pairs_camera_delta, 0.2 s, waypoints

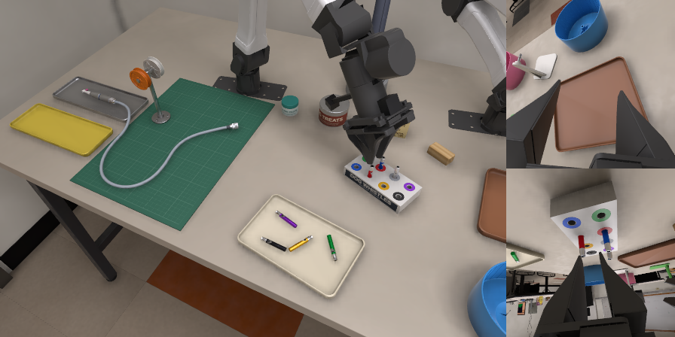R 232 -25 724, 40 88 24, 81 -46 35, 23. L 483 -18 627, -24 97 -9, -49 -4 87, 75. Camera 602, -6 -67 -74

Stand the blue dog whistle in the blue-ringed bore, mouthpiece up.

R: position x=+9 y=-9 z=+7 rotation rx=-0.4 ry=-0.6 rz=-1.2 grip=-1
